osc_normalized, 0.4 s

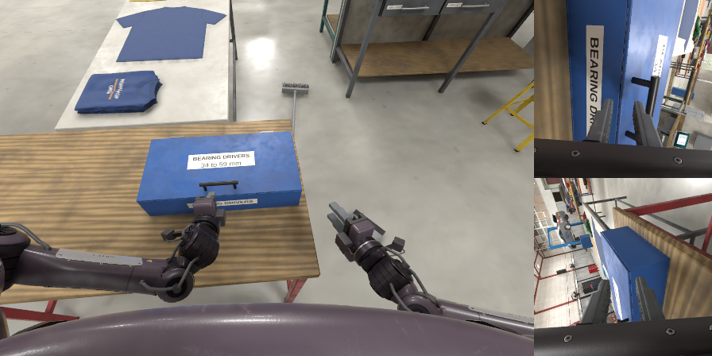R 413 -180 150, 88 35 -33, -34 -3 -94, 30. L 465 158 122, 85 7 -53, 52 4 85, 24. Base. Head 0 56. Camera 122 -1 749, 56 0 -83, 0 -100 0

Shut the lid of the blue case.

[0.009, 0.000, -0.004, 0.000, 0.000, 0.000, 0.45, 0.007, -0.001, -0.004, 0.000, 0.000, 0.000, 0.56, 0.002, 0.000, 0.000, 0.000, 0.000]
